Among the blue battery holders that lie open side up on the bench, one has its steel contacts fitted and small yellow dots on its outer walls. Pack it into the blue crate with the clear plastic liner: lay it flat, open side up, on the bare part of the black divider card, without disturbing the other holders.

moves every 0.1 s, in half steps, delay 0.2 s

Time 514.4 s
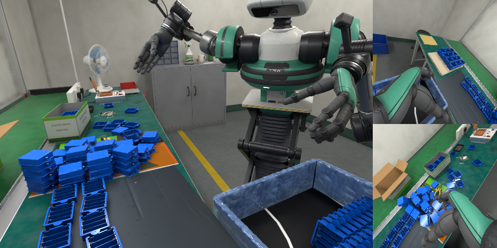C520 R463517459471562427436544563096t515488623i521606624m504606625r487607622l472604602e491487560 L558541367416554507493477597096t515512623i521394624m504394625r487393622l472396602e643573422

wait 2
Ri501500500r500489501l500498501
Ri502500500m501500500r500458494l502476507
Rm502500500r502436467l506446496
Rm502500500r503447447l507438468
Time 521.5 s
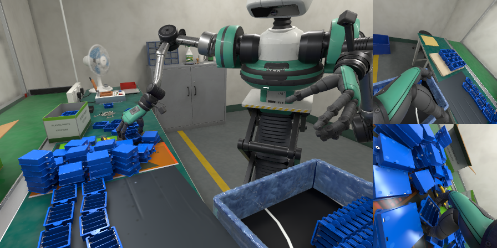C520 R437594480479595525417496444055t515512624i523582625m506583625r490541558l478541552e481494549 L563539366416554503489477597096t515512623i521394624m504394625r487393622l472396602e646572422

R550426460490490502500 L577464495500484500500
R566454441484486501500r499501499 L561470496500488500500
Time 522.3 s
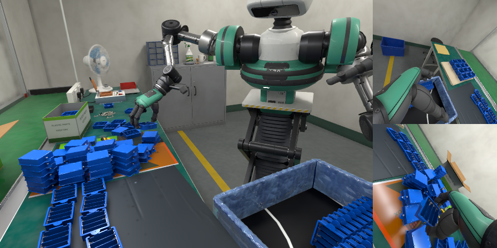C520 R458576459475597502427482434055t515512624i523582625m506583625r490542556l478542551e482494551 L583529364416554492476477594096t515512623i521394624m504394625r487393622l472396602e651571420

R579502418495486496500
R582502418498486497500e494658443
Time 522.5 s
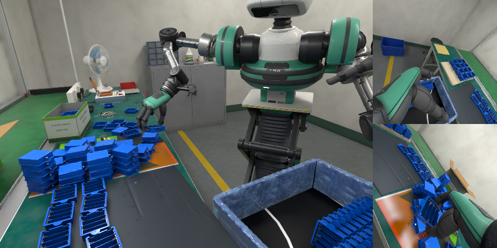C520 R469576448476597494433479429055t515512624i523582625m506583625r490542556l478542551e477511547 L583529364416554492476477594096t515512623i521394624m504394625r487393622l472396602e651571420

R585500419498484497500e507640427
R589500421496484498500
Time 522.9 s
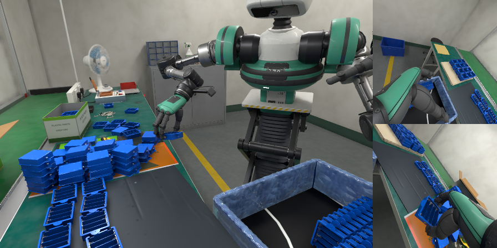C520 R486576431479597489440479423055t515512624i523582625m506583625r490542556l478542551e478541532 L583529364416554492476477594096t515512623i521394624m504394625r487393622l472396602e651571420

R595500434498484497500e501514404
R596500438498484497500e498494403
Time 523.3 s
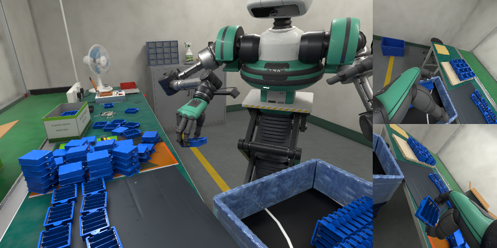C520 R505577416482597485449478417055t515512624i523582625m506583625r490542556l478542551e480547512 L583529364416554492476477594096t515512623i521394624m504394625r487393622l472396602e651571420

R604498449498484497500e522498406
R603498452499486496500e532498409
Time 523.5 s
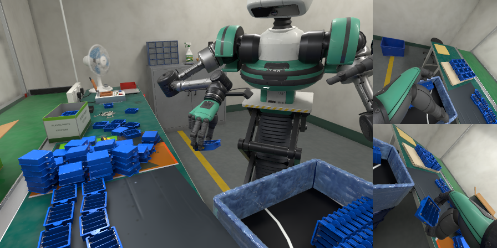C520 R516577410484597484453478414055t515512624i523582625m506583625r490542556l478542551e481547502 L583529364416554492476477594096t515512623i521394624m504394625r487393622l472396602e651571420

R606498453500486497500e539496409
R607498454506488501500e545480397
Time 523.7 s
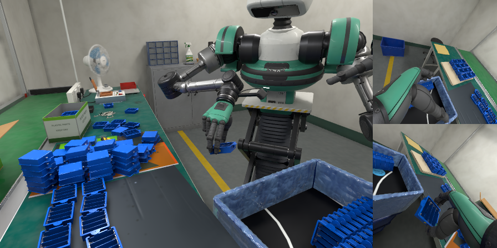C520 R524577406485597483457478412055t515512624i523582625m506583625r490542556l478542551e482547497 L583529364416554492476477594096t515512623i521394624m504394625r487393622l472396602e651571420

R610500455511490505500e553458385
R609502453515492511500e570438377
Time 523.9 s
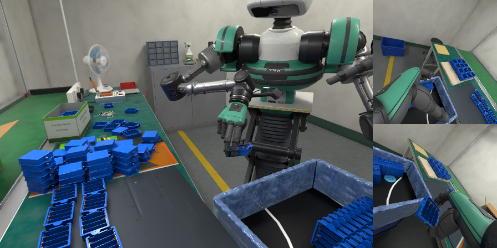C520 R538577400487598483462479410055t515512624i523582625m506583625r490542556l478542551e489545482 L583529364416554492476477594096t515512623i521394624m504394625r487393622l472396602e651571420

R609506453520494515500e589428379
R607516454523494518500e609442394
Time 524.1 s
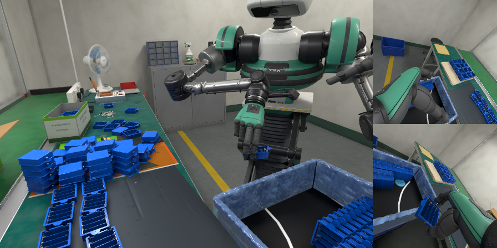C520 R549577395485598487466483408055t515512624i523582625m506583625r490542556l478542551e496539469 L583529364416554492476477594096t515512623i521394624m504394625r487393622l472396602e651571420

R603526455523494518500
R588536458518496515500
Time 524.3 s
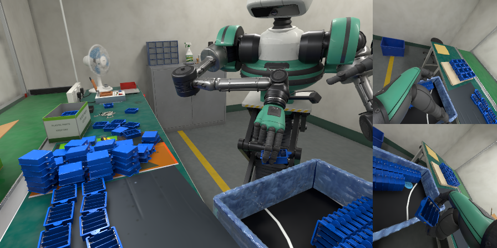C520 R560578390479598495468488406055t515512624i523582625m506583625r490542556l478542551e507533457 L583529364416554492476477594096t515512623i521394624m504394625r487393622l472396602e651571420

R569544466511496512500
R543540477505496507500
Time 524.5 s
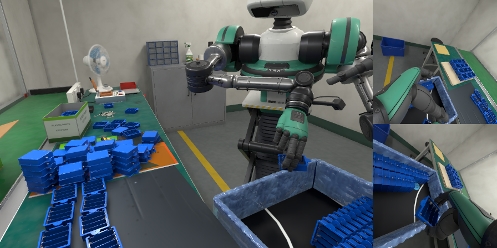C520 R568581387473596501470493405055t515512624i523582625m506583625r490542556l478542551e514532453 L583529364416554492476477594096t515512623i521394624m504394625r487393622l472396602e651571420

R522532487501496502500
R508520494
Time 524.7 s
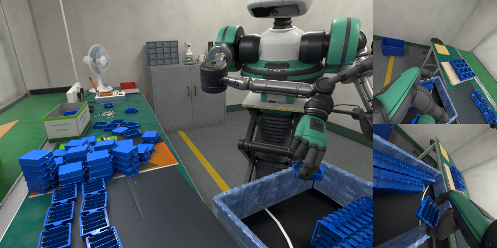C520 R577586383468594506472496404055t515512624i523582625m506583625r490542556l478542551e527532448 L583529364416554492476477594096t515512623i521394624m504394625r487393622l472396602e651571420

R506510498
R502504499
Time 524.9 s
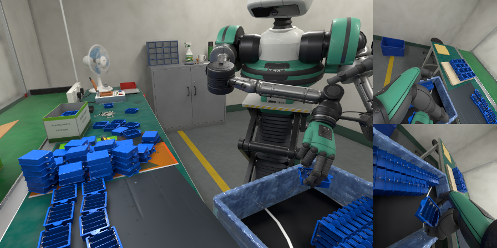C520 R579589382467594506473497404055t515512624i523582625m506583625r490542556l478542551e529533448 L583529364416554492476477594096t515512623i521394624m504394625r487393622l472396602e651571420

hold
hold
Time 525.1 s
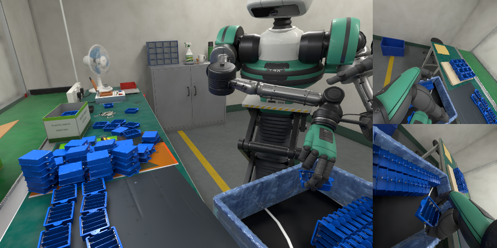C520 R579590381468594506473496404055t515512624i523582625m506583625r490542556l478542551e529534448 L583529364416554492476477594096t515512623i521394624m504394625r487393622l472396602e651571420

hold
R500518503
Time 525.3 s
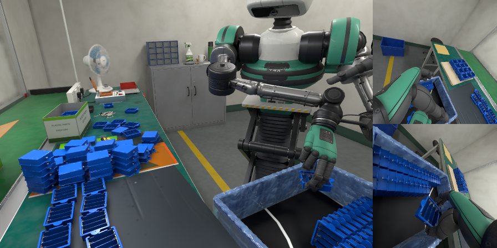C520 R579590381468594506473496404055t515512624i523582625m506583625r490542556l478542551e529534448 L583529364416554492476477594096t515512623i521394624m504394625r487393622l472396602e651571420

R500540503
R500566503e511536509
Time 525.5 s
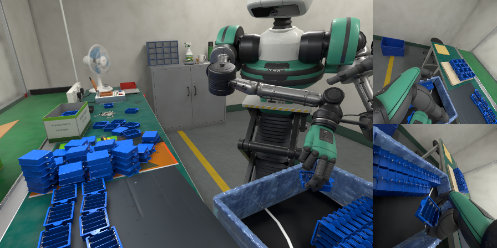C520 R579590381468595505473496404055t515512624i523582625m506583625r490542556l478542551e529534449 L583529364416554492476477594096t515512623i521394624m504394625r487393622l472396602e651571420

R500580503e515556519
R500582503e518556519
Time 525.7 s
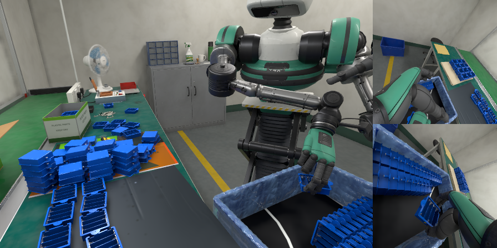C520 R579596382468595506473496404055t515512624i523582625m506583625r490542556l478542551e530537449 L583529364416554492476477594096t515512623i521394624m504394625r487393622l472396602e651571420

R500572503e518540515
R501556502
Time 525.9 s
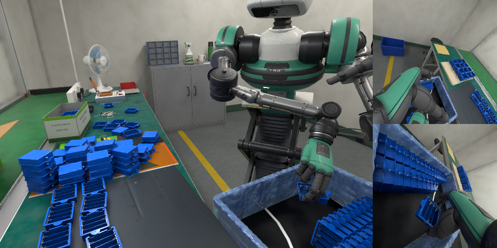C520 R579605382468594506473497404055t515512624i523582625m506583625r490542556l478542551e532544452 L583529364416554492476477594096t515512623i521394624m504394625r487393622l472396602e651571420

R501538502500498500500
R500522500
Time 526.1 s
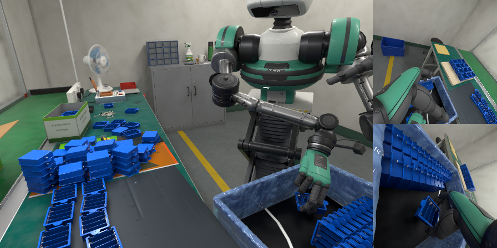C520 R579612382468594506473497404055t515512624i523582625m506583625r490542556l478542551e534546453 L583529364416554492476477594096t515512623i521394624m504394625r487393622l472396602e651571420

R500514500
R500506500
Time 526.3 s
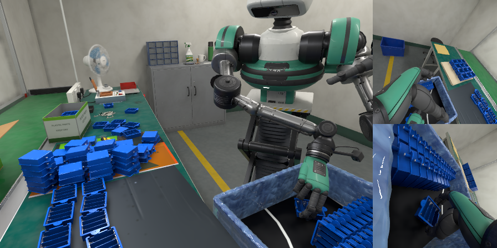C520 R579615382468594506473497404055t515512624i523582625m506583625r490542556l478542551e535547453 L583529364416554492476477594096t515512623i521394624m504394625r487393622l472396602e651571420

hold
R498504501
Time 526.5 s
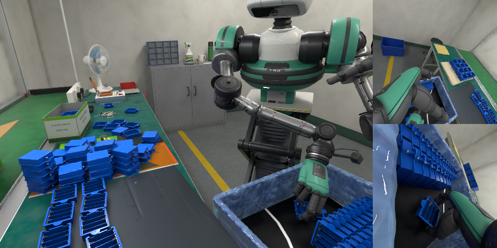C520 R579616382468594506473497404055t514512624i523582625m506583625r490542556l478542551e535547453 L583529364416554492476477594096t515512623i521394624m504394625r487393622l472396602e651571420

hold
Rt500511499i501496500m500493499r500501500
R498502501t500504500i500498500m500498500
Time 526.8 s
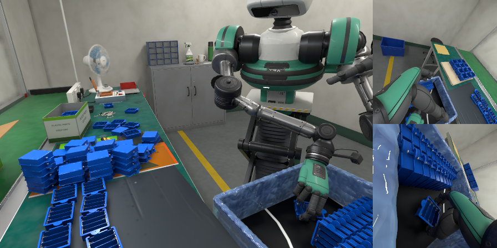C520 R579616382468594505473496404056t514512624i523583625m506584626r490543556l478542551e535547453 L583529364416554492476477594096t515512623i521394624m504394625r487393622l472396602e651571420

Rt500499500i500501500m500501500r500499500
R498500501t500499500m500501500r500499500
R498498501t500498500i500502500m500502500
R498496501t500498500i500503500m500502500
R500496500t500494500i500506500m500505500r500500501l500499501
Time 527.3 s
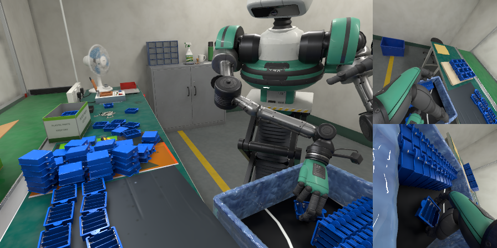C520 R579616382468595505473496404058t514510624i523583625m506585626r490542556l478542551e534547453 L583529364416554492476477594096t515512623i521394624m504394625r487393622l472396602e651571420

R500494500m500504500r500498503l501497503
R500492500t501496500i501503500m500502500r500499506l500499504
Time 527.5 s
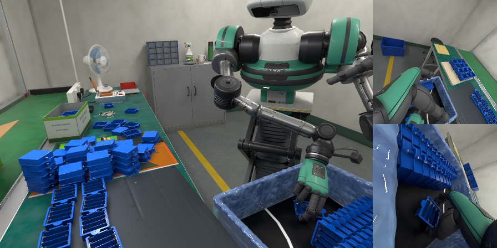C520 R579616382468594506473497404061t514509624i523585625m506586626r490542556l478542551e534547453 L583529364416554492476477594096t515512623i521394624m504394625r487393622l472396602e651571420

R500480500t501499500l501499503
R500462500r500500503l501500506
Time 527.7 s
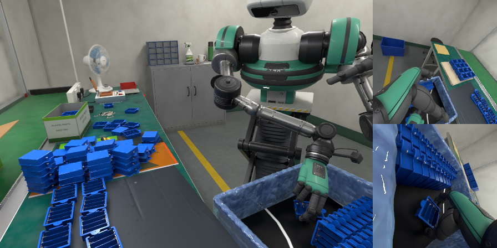C520 R579615382468594506473497404069t514505624i523589625m506589626r490541558l478540552e534547453 L583529364416554492476477594096t515512623i521394624m504394625r487393622l472396602e651571420

R500436500r500500502
R502416499r500500502e481472491
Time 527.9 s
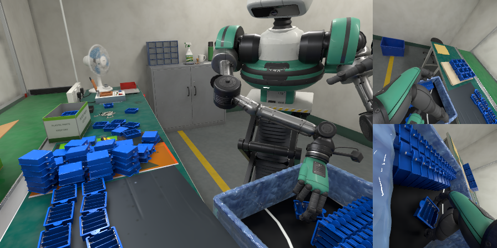C520 R579613382468595506473497404069t515505624i524589625m506589626r490540562l478540555e533545452 L583529364416554492476477594096t515512623i521394624m504394625r487393622l472396602e651571420

R502402499r500500502l500500502e483466490
R500396503r500500502e482462488
